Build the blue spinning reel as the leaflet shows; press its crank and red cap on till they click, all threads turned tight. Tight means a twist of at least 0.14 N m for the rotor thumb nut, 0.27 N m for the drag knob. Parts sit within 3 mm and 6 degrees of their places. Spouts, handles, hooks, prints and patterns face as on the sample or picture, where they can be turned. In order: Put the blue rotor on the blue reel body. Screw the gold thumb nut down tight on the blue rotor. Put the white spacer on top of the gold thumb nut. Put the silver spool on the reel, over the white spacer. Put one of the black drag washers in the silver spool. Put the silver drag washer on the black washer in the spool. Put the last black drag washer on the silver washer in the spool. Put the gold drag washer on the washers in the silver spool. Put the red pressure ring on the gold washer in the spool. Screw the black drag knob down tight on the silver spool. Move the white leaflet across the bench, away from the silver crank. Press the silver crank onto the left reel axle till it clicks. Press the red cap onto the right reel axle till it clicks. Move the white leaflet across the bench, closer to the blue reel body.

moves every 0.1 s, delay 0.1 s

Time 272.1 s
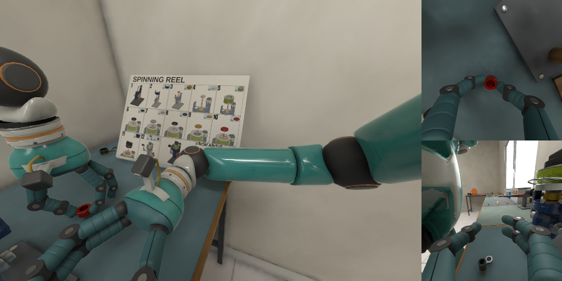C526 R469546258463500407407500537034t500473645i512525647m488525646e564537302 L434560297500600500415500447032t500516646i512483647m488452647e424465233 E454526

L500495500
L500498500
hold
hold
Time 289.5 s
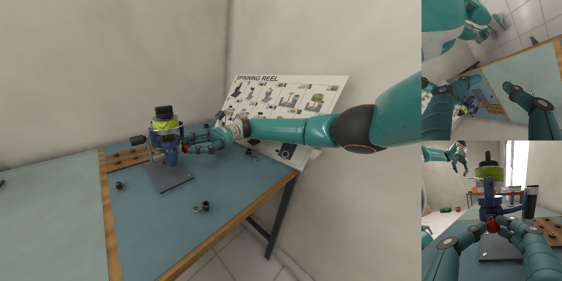C526 R485548334421502439439500579014t500484644i512514646m488517646e574525313 L425501222532591525406535494047t500527645i512474647m488452647e404449133 E454526

L475476465491513516500
L476477466491513515500
L477478467491513514500
L482483474492510511500
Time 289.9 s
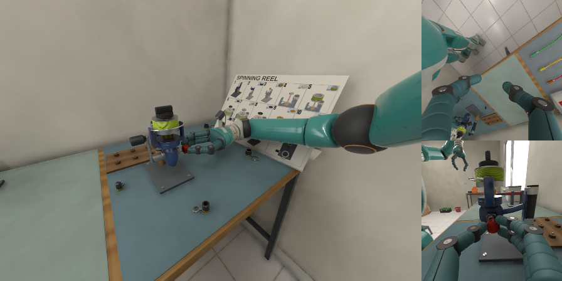C526 R485548334421502439439500579014t500484644i512514646m488517646e574525313 L414491206512599509401511510047t500527645i512474647m488452647e409444126 E454526

L488488482494507507500
L494494491497504504500
hold
hold
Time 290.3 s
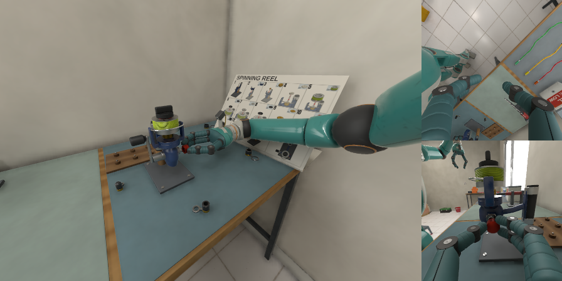C526 R485548334421502439439500579014t500484644i512514646m488517646e574525313 L407485197500600500402500521047t500527645i512474647m488452647e411443124 E454526

hold
R500498499500501500500 L500500500
R500497497501503499500
R499497496
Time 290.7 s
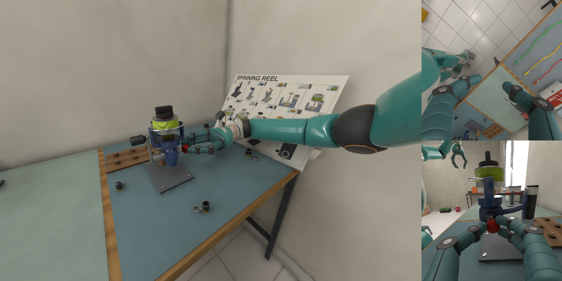C526 R485548334421502439439500580014t500484644i512514646m488517646e575525312 L407485197500600500402500521047t500527645i512474647m488452647e411443124 E454526

R498498496500501500500
R498499497500501500500
hold
hold
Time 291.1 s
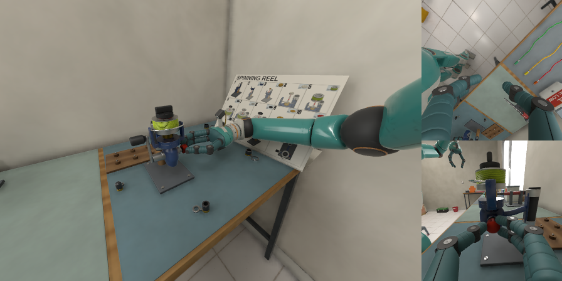C526 R484547332419503442442500581014t500484644i512514646m488517646e578526311 L407485197500600500402500521047t500527645i512474647m488452647e411443124 E454526

R498499500
R496500498
R495500497t500513495i500491497
R496500497
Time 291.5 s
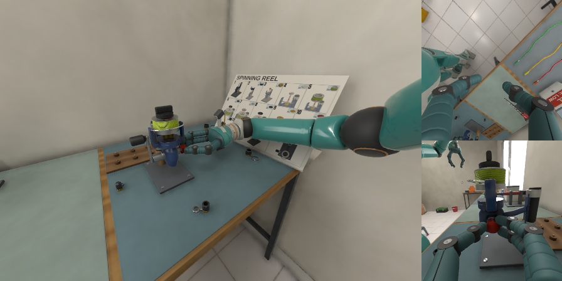C526 R483547332419503442442500581014t500484644i512514646m488517646e578526311 L407485197500600500402500521047t500527645i512474647m488452647e411443124 E454526

R497500498
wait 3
Rt500521490i500485494m500483493
Rt500529483i500478490m500476489
Rt500530483i500477490m500475489
Rt500530483
R498500499
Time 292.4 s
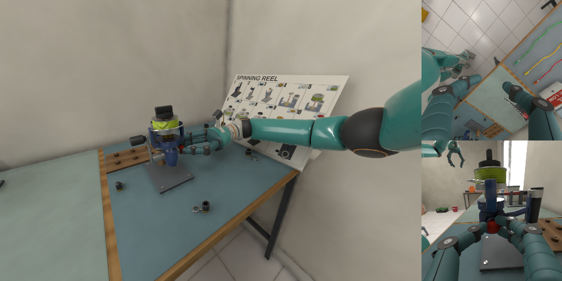C526 R482547331419503442442500581012t500485644i512513646m488516646e577526311 L407485197500600500402500521047t500527645i512474647m488452647e411443124 E454526

R495500497
R493500495
R491500494
R489500492
R487500491
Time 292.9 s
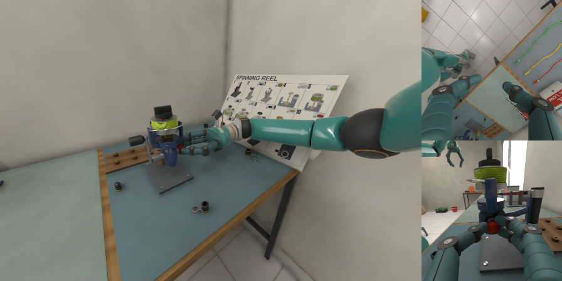C526 R481547330419503442442500581011t500486643i512512645m488516645e577527310 L407485197500600500402500521047t500527645i512474647m488452647e411443124 E454526

R487500492500500500500t500528484i500478489
R488500492
hold
hold
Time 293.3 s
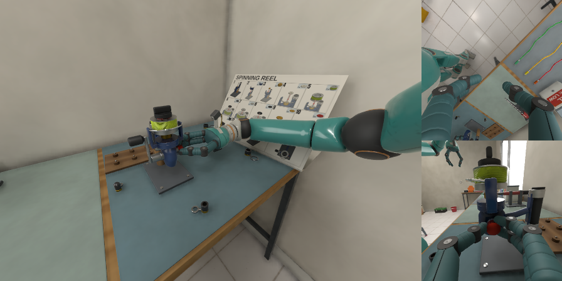C526 R481547330418504443443500582011t500486643i512512645m488515645e577527310 L408485197500600500402500521047t500527645i512474647m488452647e411443123 E454526

R487500492
R486500491
R485500490
R484500489
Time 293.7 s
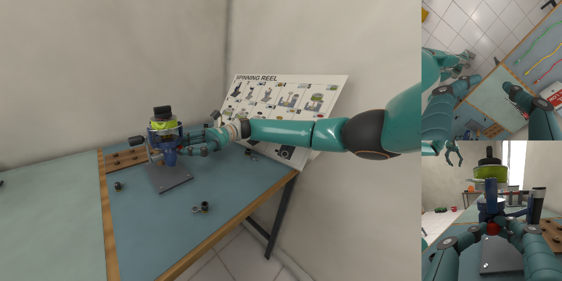C526 R480547329418504443443500582010t500486643i512511644m488515645e577527310 L408485197500600500402500521047t500527645i512474647m488452647e411443123 E454526

R484500489
R484500489
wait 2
R488500492
R492500495
R495500498
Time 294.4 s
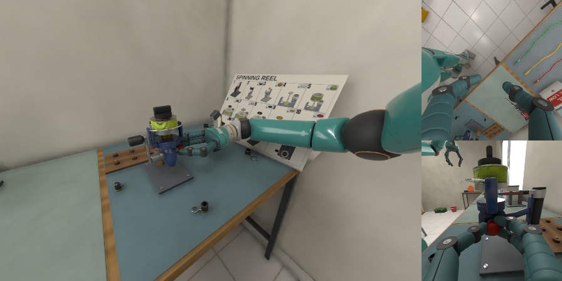C526 R480547329418504443443500582010t500486643i512511644m488515645e577527310 L408485197500600500402500521047t500527645i512474647m488452647e411443123 E454526

R499499501
R502499503
R504500505
R504500506
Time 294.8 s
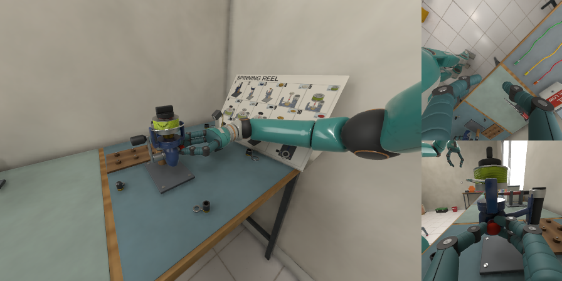C526 R482547330419504442442500581011t500486643i512512645m488515645e578527310 L407485197500600500402500521047t500527645i512474647m488452647e411443124 E454526

hold
R504500505
hold
R504500505
R501500503
R499500501
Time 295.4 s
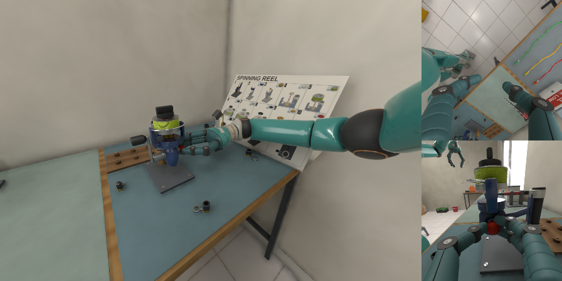C526 R482547330419503442442500581011t500485643i512512645m488516646e577527311 L407485197500600500402500521047t500527645i512474647m488452647e412443124 E454526

hold
R500500501
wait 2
Rt500522489i500483492m500481492
Rt500508497i500494498m500493498
Rt500499500i500501500m500501500
Rt500498500i500502500m500502500
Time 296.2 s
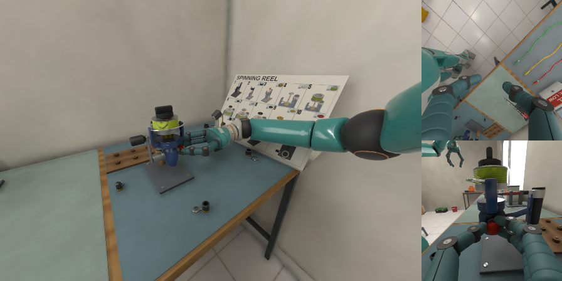C526 R482547330418504442442500582013t500484644i512512645m488516646e577527310 L407485197500600500402500521047t500527645i512474647m488452647e411443124 E454526

Rt500498500i500503500m500503500
Rt500497500i500504500m500504500
Rt500491501i500512501m500508500
Rt500490501i500512501
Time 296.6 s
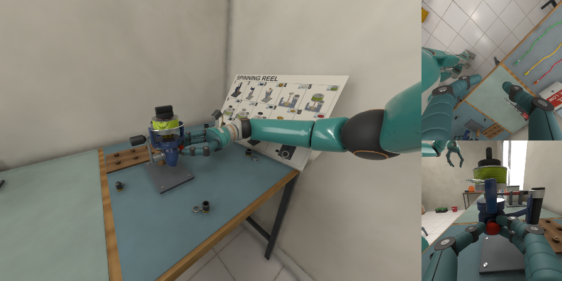C526 R482547330419504442442500582020t500481644i512516646m488520646e577527310 L407485197500600500402500521047t500527645i512474647m488452647e411443124 E454526

Rt500494501i500508500
Ri500503500
hold
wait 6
R504500503
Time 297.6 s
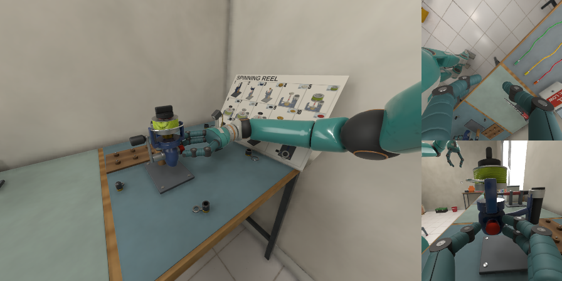C526 R482547330419504442442500582036t500473645i512526646m488526646e577527310 L407485197500600500402500521047t500527645i512474647m488452647e411443124 E454526

R507500505
R508500506
R508500506
R505500504
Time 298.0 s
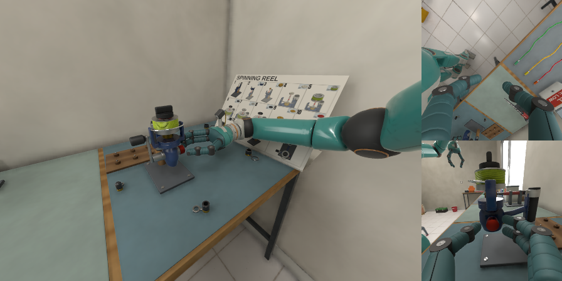C526 R484547332419503442442500582036t500473645i512526646m488526646e578526310 L407485197500600500402500521047t500527645i512474647m488452647e411443124 E454526

hold
hold
R500500500
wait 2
R506500495
R513500489e519498495
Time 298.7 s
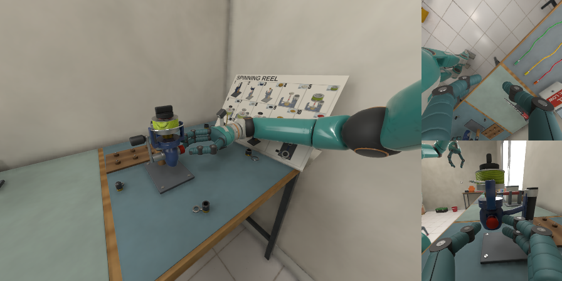C526 R485547333419503442442500582036t500473645i512526646m488526646e578526311 L407485197500600500402500521047t500527645i512474647m488452647e411443124 E454526

R517500483
R518498479
R519494476502500498500
R519488476504500495500
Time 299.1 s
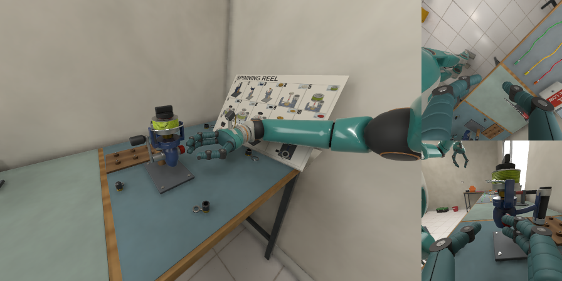C526 R492547326418504442442500582036t500473645i512526646m488526646e588526307 L407485197500600500402500521047t500527645i512474647m488452647e411443124 E454526

R517479480507500490500
R515471486510499487500
R512467489511499486500
R510467491510500486500e523447513
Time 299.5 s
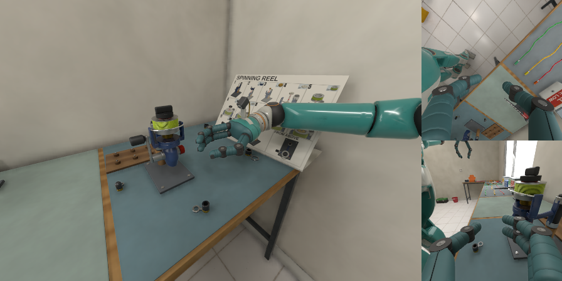C526 R500538318420521444442499582036t500473645i512526646m488526646e604515305 L407485197500600500402500521047t500527645i512474647m488452647e411443124 E454526

R510468491510500485500e518443513
R511468492511499485500e514442510
R513469494512497486500e510442507
R515469496512496487500
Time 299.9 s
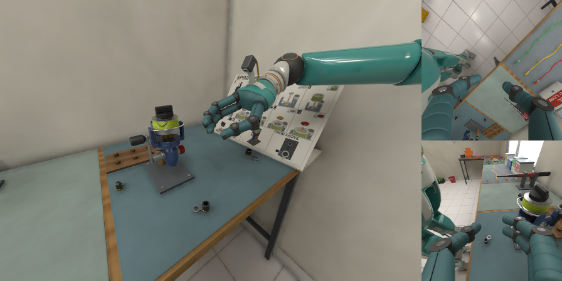C526 R505524314428548449442499581036t500473645i512526646m488526646e613490310 L407485197500600500402500521047t500527645i512474647m488452647e411443124 E454526

R518471498511494487500
R521474501511491488500
R525477506511487489500
R528481510511485490500
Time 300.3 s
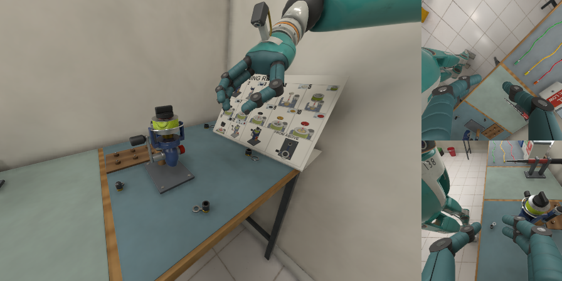C526 R513512314444569454434497575036t500473645i512526646m488526646e614469311 L407485197500600500402500521047t500527645i512474647m488452647e411443124 E454526

R531484514511482491500
R535486516510479492500
R537487518510478494500
R538489519512477495500e500496499
